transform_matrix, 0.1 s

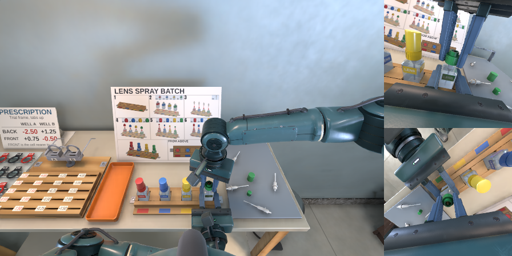R 400 -52 890, -2 0 -100, 38 92 0, 24. L 407 -52 849, 100 2 -8, 2 -100 0, 31. Base. Head 0 40. Camera 114 0 1361, 76 0 -64, 0 -100 0
right matrix: -0.924 0.381 -0.015 0.400 0.381 0.924 0.004 -0.052 0.015 -0.002 -1.000 0.890; gripper: 0.024
left matrix: 0.078 0.019 0.997 0.407 -0.001 -1.000 0.020 -0.052 0.997 -0.003 -0.078 0.849; gripper: 0.031
base: 0.000 0.000 0.000
head: 0.001 0.700

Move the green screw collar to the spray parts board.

right matrix: -0.999 -0.052 -0.017 0.401 -0.052 0.999 0.005 -0.051 0.017 0.006 -1.000 0.893; gripper: 0.016
left matrix: 0.075 0.019 0.997 0.406 -0.002 -1.000 0.019 -0.052 0.997 -0.004 -0.075 0.849; gripper: 0.023
head: -0.001 0.700
